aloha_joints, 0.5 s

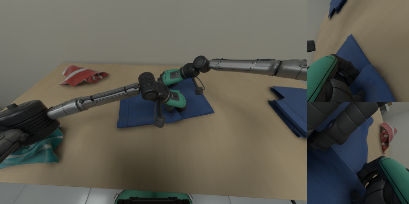R joints -67 141 64 85 135 -30 -87, 631 -71 817, 46 11 -88, -12 99 6, 15, tips 16 38 120, 21 67 124, 4 69 124, -12 69 121, -28 71 110. L joints 78 27 -75 111 58 -60 -6, 467 -91 817, 26 0 -96, -13 99 -3, 17, tips 16 -37 121, 20 -68 124, 4 -69 125, -12 -69 121, -28 -71 109. Torso joints 159. Base. Head 0 35. Camera 189 0 1196, 66 0 -75, 0 -100 0
[1.367, 0.471, -1.310, 1.936, 1.019, -1.054, -0.107, 0.18, 0.016, -0.037, 0.121, 0.020, -0.068, 0.124, 0.004, -0.069, 0.125, -0.012, -0.069, 0.121, -0.028, -0.071, 0.109, -1.176, 2.455, 1.125, 1.491, 2.352, -0.528, -1.519, 0.16, 0.016, 0.038, 0.120, 0.021, 0.067, 0.124, 0.004, 0.069, 0.124, -0.012, 0.069, 0.121, -0.028, 0.071, 0.110, 0.159, 0.000, 0.000, 0.000, 0.000, 0.612]

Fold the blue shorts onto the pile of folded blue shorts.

[1.366, 0.470, -1.312, 1.932, 1.019, -1.055, -0.109, 0.00, 0.017, -0.047, 0.118, 0.020, -0.057, 0.123, 0.004, -0.062, 0.124, -0.012, -0.062, 0.121, -0.027, -0.064, 0.109, -1.181, 2.457, 1.125, 1.486, 2.354, -0.531, -1.523, 0.00, 0.017, 0.052, 0.117, 0.021, 0.054, 0.122, 0.005, 0.060, 0.123, -0.012, 0.063, 0.121, -0.028, 0.064, 0.110, 0.159, 0.000, 0.000, 0.000, 0.000, 0.612]
